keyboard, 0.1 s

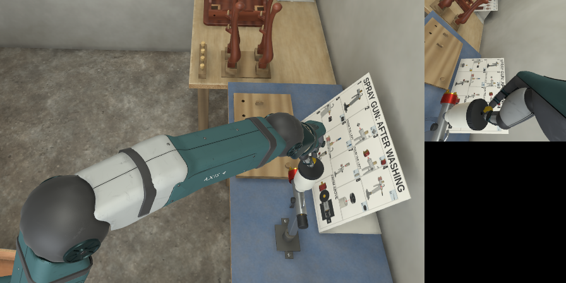R 246 678 407, 33 93 -16, 53 -4 84, 2, tips 15 34 124, 16 58 125, 7 45 63. Base. Camera 1831, 2 83 55, 100 -2 0

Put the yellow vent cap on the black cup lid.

> x2 thumb -1 -3 1 index -1 3 1 middle 0 0 1
